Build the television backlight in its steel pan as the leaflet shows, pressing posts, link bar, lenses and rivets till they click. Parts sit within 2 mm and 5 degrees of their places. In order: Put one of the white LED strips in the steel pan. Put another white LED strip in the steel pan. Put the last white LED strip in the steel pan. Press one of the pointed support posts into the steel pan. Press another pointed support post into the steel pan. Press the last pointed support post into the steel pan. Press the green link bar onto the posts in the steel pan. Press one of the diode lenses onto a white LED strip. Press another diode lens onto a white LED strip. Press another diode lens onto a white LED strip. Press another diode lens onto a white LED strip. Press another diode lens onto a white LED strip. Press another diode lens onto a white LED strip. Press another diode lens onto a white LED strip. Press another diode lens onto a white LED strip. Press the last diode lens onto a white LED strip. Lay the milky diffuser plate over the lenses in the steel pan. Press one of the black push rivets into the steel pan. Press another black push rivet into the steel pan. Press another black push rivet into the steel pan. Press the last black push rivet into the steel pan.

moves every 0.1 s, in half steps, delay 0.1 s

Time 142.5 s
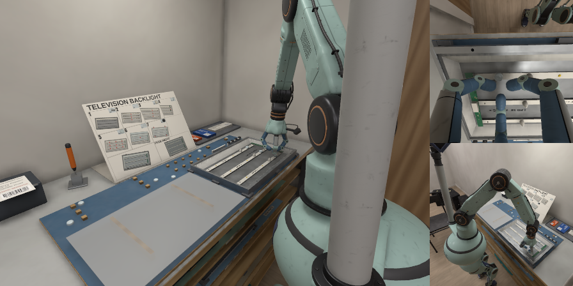C522 R560597476500600501405500467021t500481632i516508632m484508632e556465424

R401496517500520500500
R395500518500522500500
R395500518500522500500
R397500519500522500500
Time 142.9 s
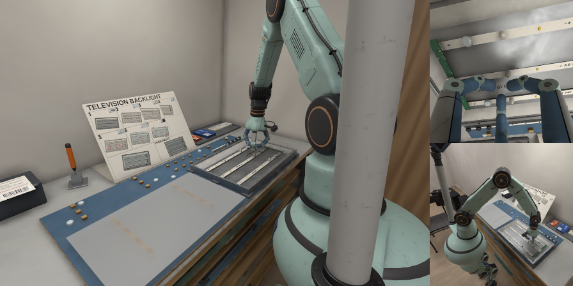C522 R538597480500600501401500483021t500481632i516509632m484509632e545468424

R395500518500522503500
R395502518500522503500
R397500519500520500500
R396500520500520500500
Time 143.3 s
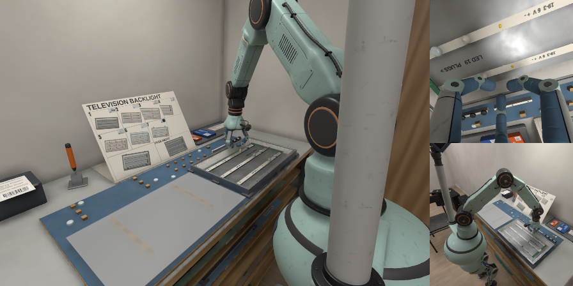C522 R517597483500600501400500498021t500481632i516509632m484509632e537472424

R397500519500522503500
R397500519500522503500
R400502518502522501500
R412508515502518501500
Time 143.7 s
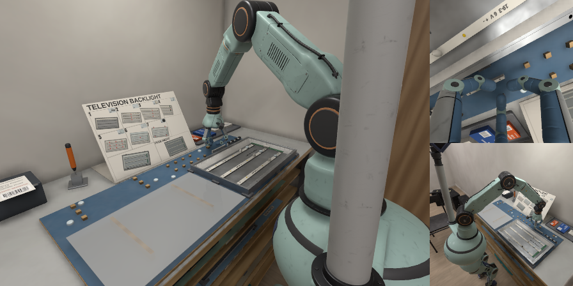C522 R494597487500600501401500514021t500481632i516509632m484509632e526480426

R430514512502514501500
R458522508
R485524503499502502500
R497516500499502502500
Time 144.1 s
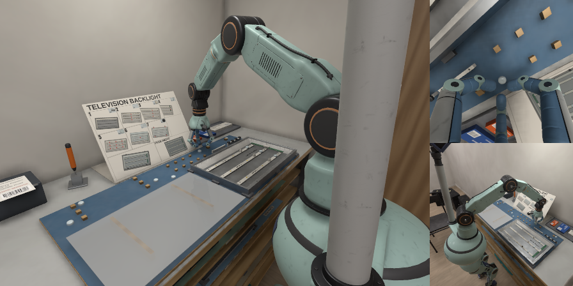C522 R481600489500600501403500522021t500481632i516509632m484509632e519488427

R500506500
hold
hold
hold
R502510501
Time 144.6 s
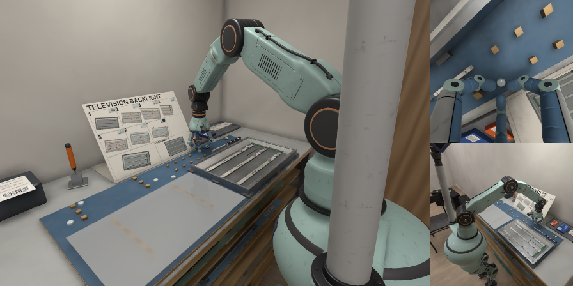C522 R481602489499600501403499523021t500481632i516509632m484509632e519490428

R500522500
R500526500
R500522500
R501512498
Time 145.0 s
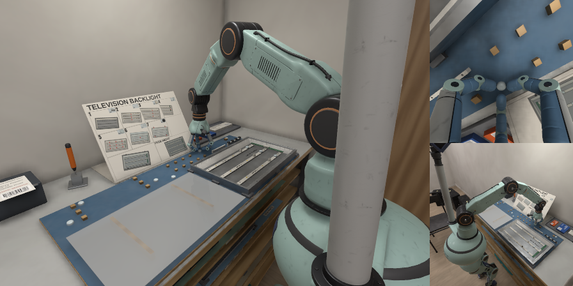C522 R481605490499600501403499523021t500481632i516509632m484509632e518492429

hold
hold
hold
Rt500505500i496498500m504498500
hold
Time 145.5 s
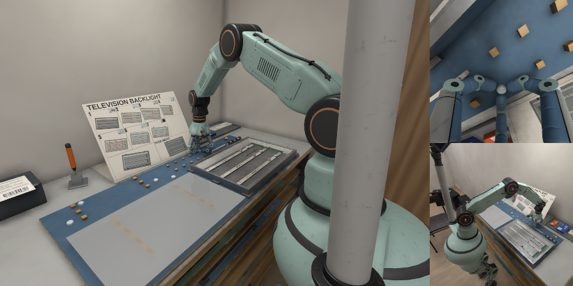C522 R481607489499600501403499523021t500481632i516509632m484509632e518493429

Ri496498500m504498500
Rt500500499i499499500m501499500
Rt500502498i496497497m504498497
R500502500
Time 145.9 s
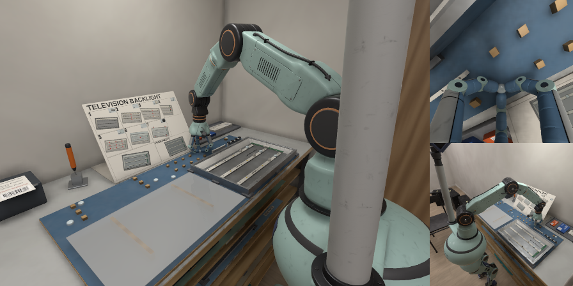C522 R481607489499600501403499523013t500486632i513507632m487507633e518493429

hold
Rt500503499i496498498m504498498
hold
Rt500504498i495498497m505497497
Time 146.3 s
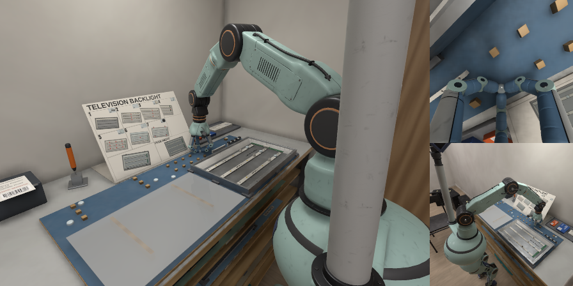C522 R481607489499600501403499523011t500486631i512507632m488507632e518493429

R499496502i494497496m506497496
R499490502t500505498i493496496m507496496
R500480500t500505497i493496495m507496495
R501470498
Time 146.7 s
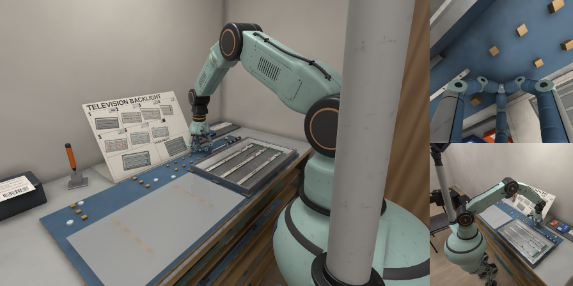C522 R481605490499600501403499523011t500486632i512507632m488507632e518492429

R512462494
R532460484
R555470472
R573486461
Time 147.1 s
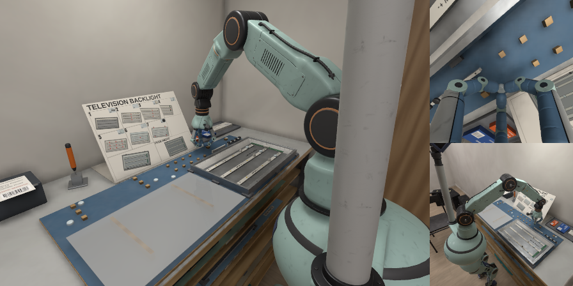C522 R486598487499600501403499523011t500486632i512507632m488507632e521485426

R586496455
R590500453
R590500453
R590500453
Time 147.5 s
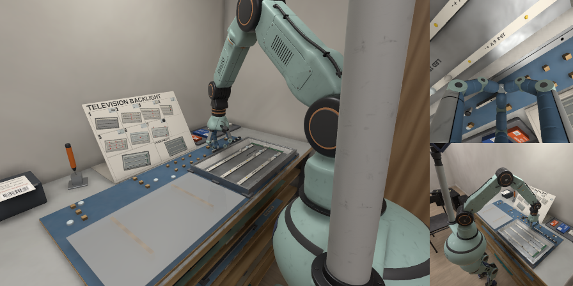C522 R505597477499600501403499523011t500486632i512507632m488507632e529473422

R587500453
R586500455
R579500457
R568500464t500506496
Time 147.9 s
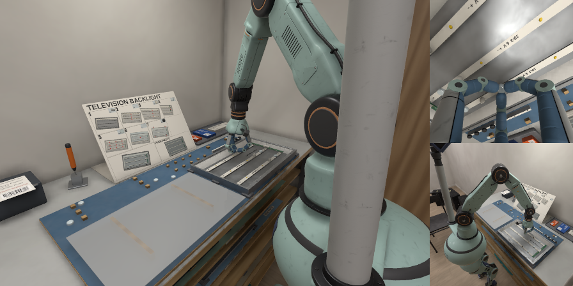C522 R526597466499600501403499523011t500486632i512507632m488507632e539463417

R550504475
R528514486
R512514494
R504508498
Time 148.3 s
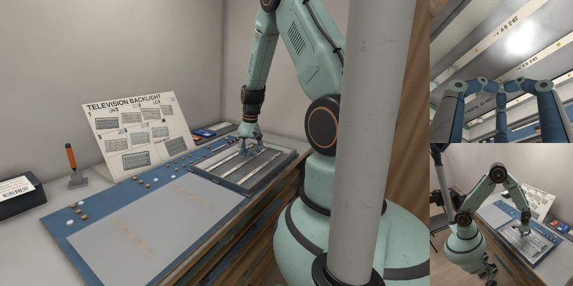C522 R533599463499600501403499523011t500486632i512507632m488507632e542462417

hold
hold
hold
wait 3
R500508500
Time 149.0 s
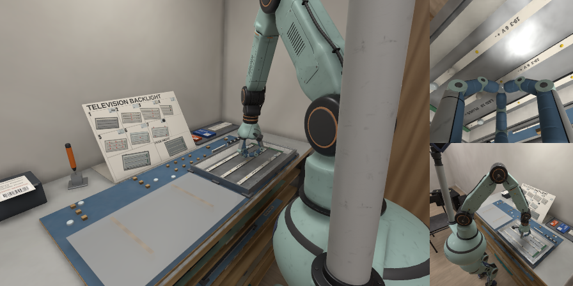C522 R534599463500600501403499523011t500486632i512507632m488507632e542463417

R499516502
R499518502
R499516502
R500514500
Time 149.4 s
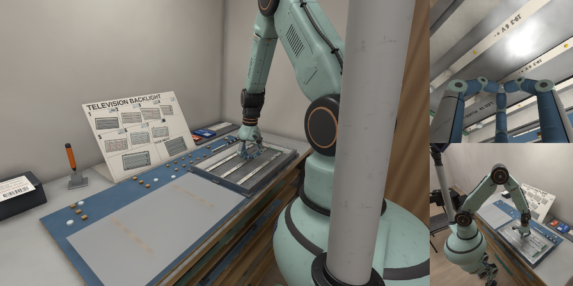C522 R534602463500600501403499523011t500486632i512507632m488507632e542464419

R500512500
R500512500
R500512500
R500514500
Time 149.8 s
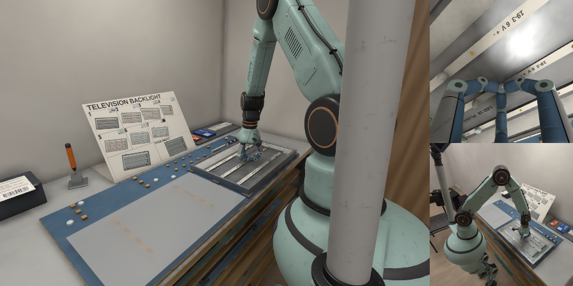C522 R533605463500600501403499523011t500487631i512507632m488507632e541466421

R498518499
R498518499t500506496i493496496m507495497
R500514500t500505498i492496496m508495496
R500508500
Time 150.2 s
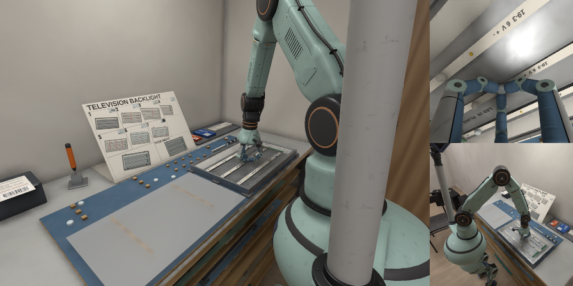C522 R534605463499600501403499523012t500486630i512507630m488507631e541467421

R500500500
R500496500
R498492499
hold
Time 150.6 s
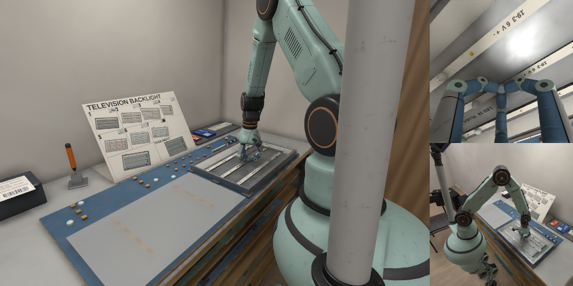C522 R533605463500600501403499523011t500486632i512506632m488507632e541466421

hold
R500496500
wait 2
R500498500t500503498i496498497m504498497
R500500500t500500499i499500500m501500500
Rt500498500i502501500m498501500
R500498500t500495500i504502500m496502500
R501486498t500496500
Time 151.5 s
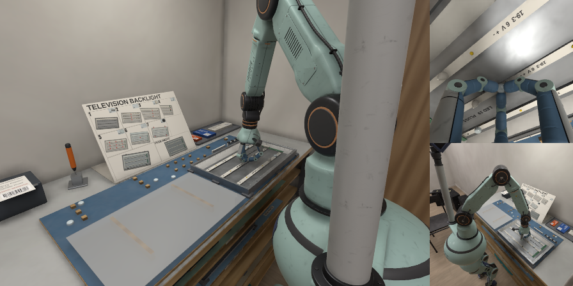C522 R533604463500600501403499523012t500485632i512506632m488507633e541466421

R497472498500498500500i503502500m497502500
R477466490500494500500
R455468480500490500500
R432482467500486500500i501501501
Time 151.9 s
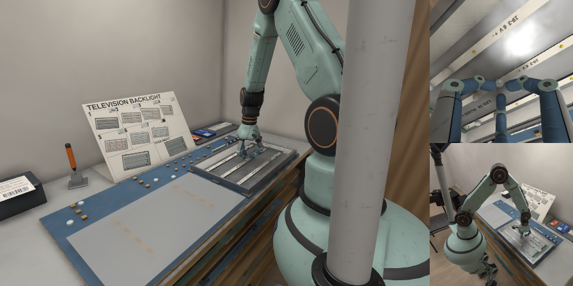C522 R531599462499600501402499521020t500481632i516509632m484509632e541463417

R415494462500484500500t500500501
R412500460500482500500
R411500459500480500500
R409500457499480502500
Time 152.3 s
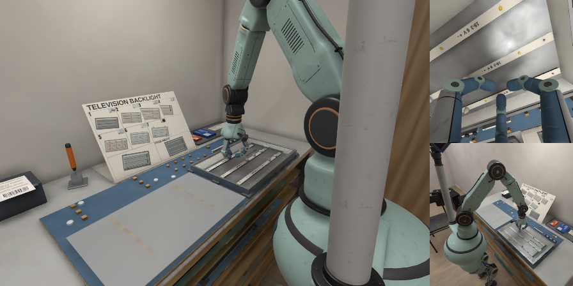C522 R514597454500600501400500510021t500481633i516509633m484509633e533461411

R409500460499482502500
R411500461500482500500
R411500459499482502500
R411500459499480502500
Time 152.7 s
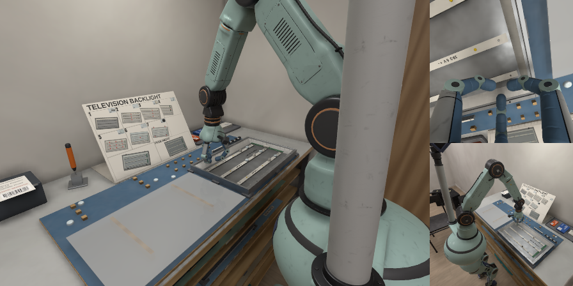C522 R494597445500600501400500495021t500481633i516509633m484509633e524462405

R411500459499480502500
R411500459499482502500
R414502461500482500500
R426508468500484500500
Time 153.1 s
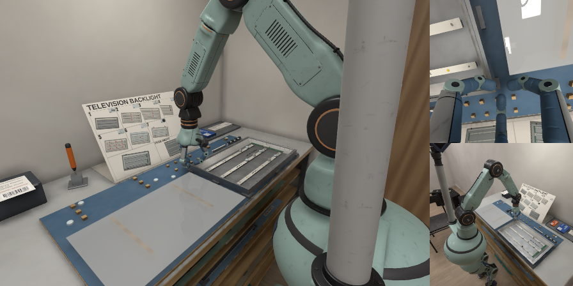C522 R474597435500600501402500480021t500481633i516509633m484509633e514465401

R444516474500488503500
R468522486
R489524494499498502500
R498516499
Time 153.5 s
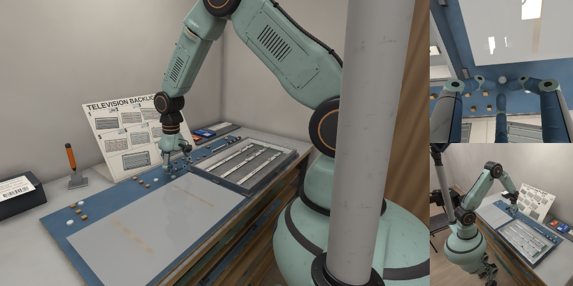C522 R462600429499600501404499472021t500481633i516509633m484509633e507470398

hold
hold
hold
hold
R500510500
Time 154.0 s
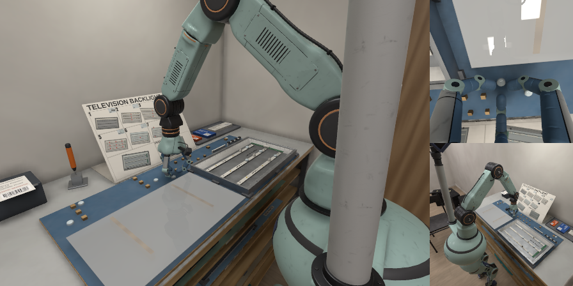C522 R461602429499600500404499471021t500481633i516509633m484509633e506471399

R500520500
R500524503
R500522503
R500514500
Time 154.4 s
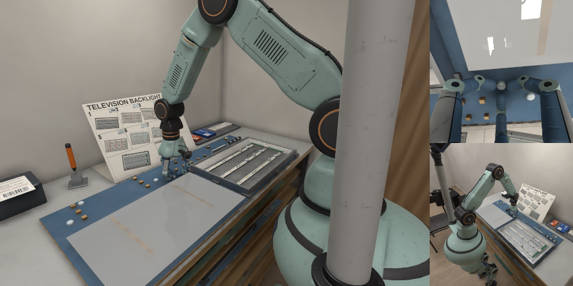C522 R461605430499600500404499471021t500481633i516509633m484509633e505473400

hold
hold
Rt500505500i496498500m504498500
hold
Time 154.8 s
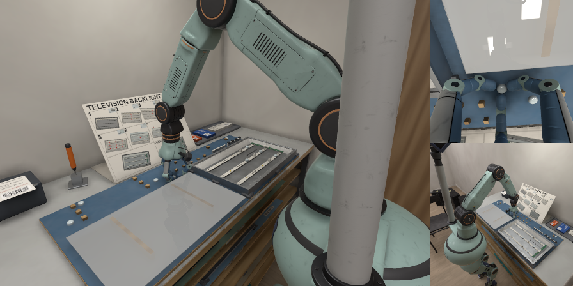C522 R462607430499600500404499471021t500481633i516509633m484509632e504474401

Rt500505500i496497500m504498500
Rt500500499i498499499m502499499
Rt500502498i495497497m505498497
hold
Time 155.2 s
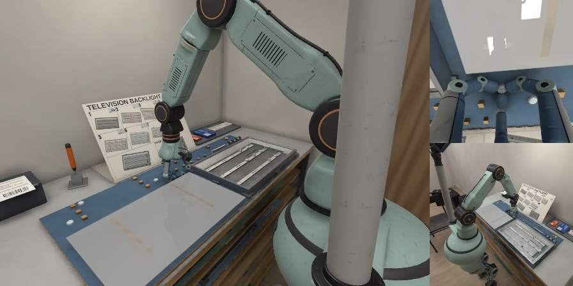C522 R461607429499600500404499471013t500486632i513507632m488507632e504474401

Rt500503499
Rm504498498
Ri495498497m504497497
Rt500503498m505497497
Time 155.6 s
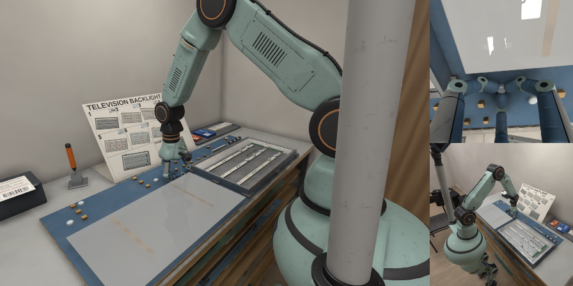C522 R461607430499600500404499471011t500486632i512507632m488507632e504474401

R500496500t500504498i494497496m506497496
R500490500t500504497i493497495m507496495
R500478500t500505497i492496495
R502466501m508495495
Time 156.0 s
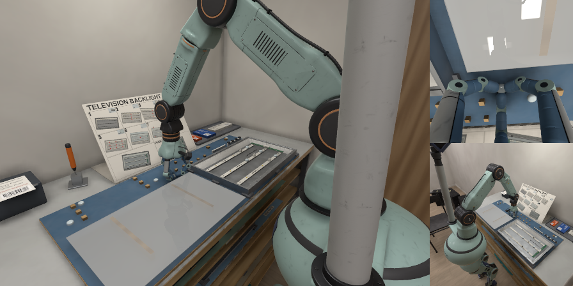C522 R461605430499600500404499471011t500487632i512507632m488507632e505473400

R519460505i492496494
R547464511
R575474518
R593488524
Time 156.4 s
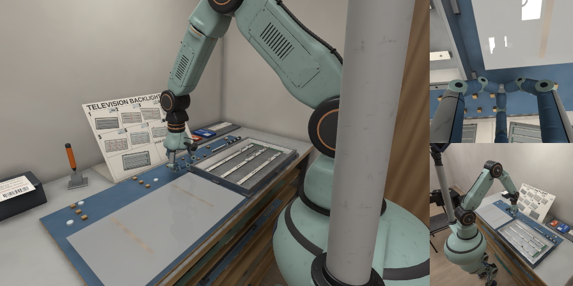C522 R471597432498600501404499471011t500487632i512507632m488507632e513465399

R602498526
R602500526
R603500527
R602500526
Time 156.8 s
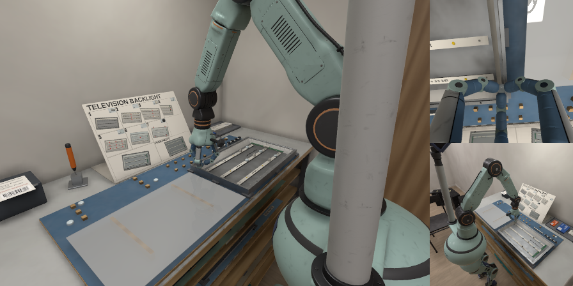C522 R493597438498600501404498471011t500487632i512507632m488507632e523460403

R604500525
R603500524
R604500525
R602502526
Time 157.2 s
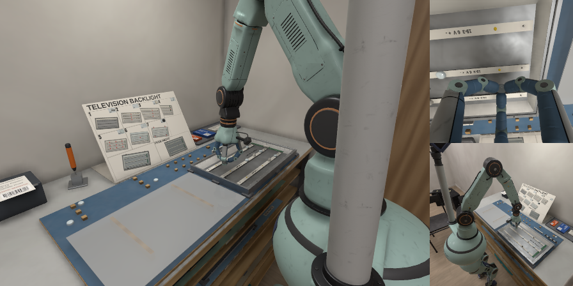C522 R513597443498600500404499471011t500487632i512507632m488507632e531458405

R603502527
R603500527
R594500522
R585500521
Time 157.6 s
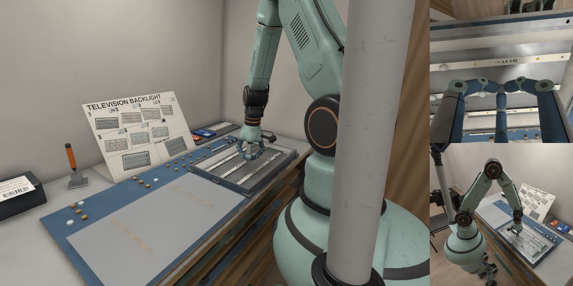C522 R536597449498600500404499471011t500487632i512507632m488507632e542457410

R563504516
R537514508
R515516504
hold
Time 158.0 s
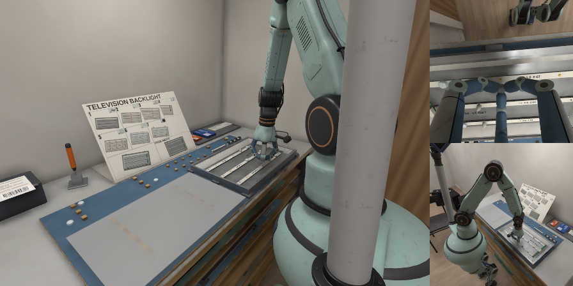C522 R548599452499600501404499471011t500487632i512507632m488507632e549458414

hold
hold
Ri492496495m509495494
R500500500
